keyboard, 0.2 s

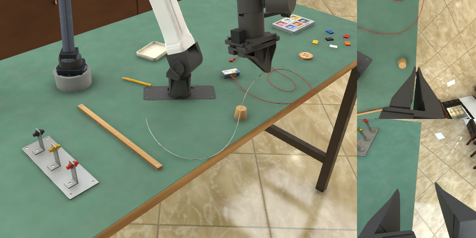R -636 488 644, 56 63 -54, -55 -20 -81, 75. L 216 469 838, 14 98 -17, 55 -22 -81, 5. Camera 604, 1 60 80, 100 -1 0

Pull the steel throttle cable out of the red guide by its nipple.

L> x5
